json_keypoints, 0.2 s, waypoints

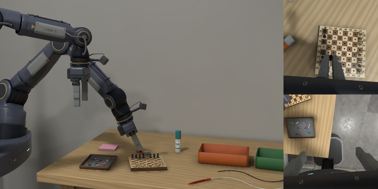R 436 -92 1089, 0 0 -100, 0 -100 0, 110. L 627 98 867, 42 9 -90, 20 -98 0, 6. Camera 787 -1585 1347, -9 98 -15, 100 9 0
{"right": {"points": [436.1, -92.0, 1208.5, 435.9, -27.0, 1088.5, 435.9, -157.0, 1088.5]}, "left": {"points": [576.4, 87.6, 975.6, 629.7, 85.2, 867.3, 624.3, 111.1, 867.4]}}

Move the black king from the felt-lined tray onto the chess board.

{"right": {"points": [436.0, -91.9, 1208.2, 435.9, -27.0, 1088.2, 435.8, -157.0, 1088.3]}, "left": {"points": [574.8, 81.0, 958.7, 645.0, 82.2, 860.5, 639.5, 108.6, 860.5]}}
